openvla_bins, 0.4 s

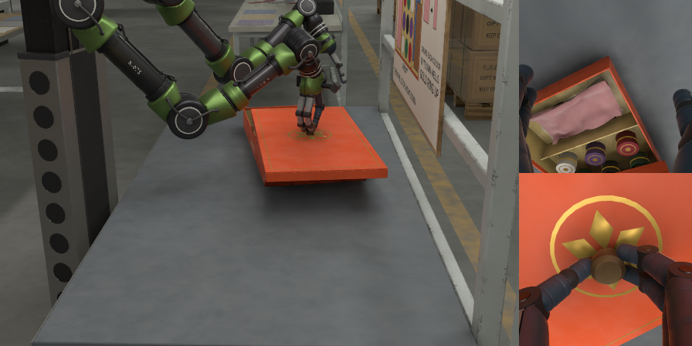R 141 -131 1919, -1 95 32, -53 27 -81, 22, tips 0 -20 144, 12 18 146, -12 20 147. L 217 -328 2416, 2 94 34, 90 13 -41, 126, tips 0 75 145, 12 -74 147, -12 -74 147. Base. Camera 1480, -2 -94 -34

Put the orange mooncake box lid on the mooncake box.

123 110 178 128 126 127 15 128 128 128 128 128 128 128 128 128 128 128 128 128 128 128 255 128 128 128 128 128 128 128 128 128 128 128 128
